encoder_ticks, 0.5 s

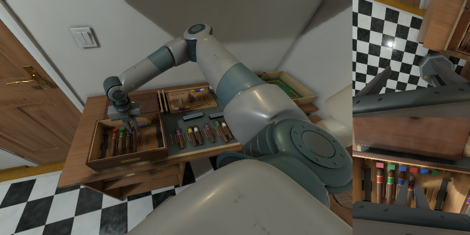R joints 94 27 -109 111 -92 73 -72, 536 -92 890, 0 0 -100, -42 -91 0, 18. L joints -27 127 28 119 117 -71 42, 483 376 1102, 0 0 -100, 0 -100 0, 128. Torso joints 714. Base. Head -37 50. Camera 117 -45 1434, 51 -38 -77, -60 -80 0
3122,2360,813,3315,996,2879,1233,18,1741,3498,2362,3405,3385,1244,2529,128,714,0,0,2048,1630,2622

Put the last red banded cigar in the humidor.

3100,2358,803,3307,971,2867,1235,16,1741,3498,2362,3404,3385,1244,2528,128,714,0,0,2048,1631,2621
